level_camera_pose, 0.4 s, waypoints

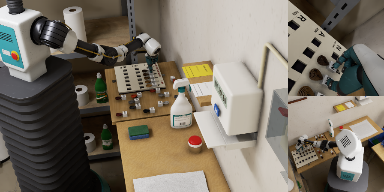R -21 1229 1993, 5 100 -1, -15 2 99, 16, tips 15 24 124, 15 68 124, 6 43 74, -10 40 65, -21 39 59. Base. Camera 2092, -3 58 81, 100 5 0
R495807748505600499485502599016t500500500i500500500m500500500r500500500l500500500 B500500500

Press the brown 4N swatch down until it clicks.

R495804746504600496494504600025t500496500i500509502l500500499
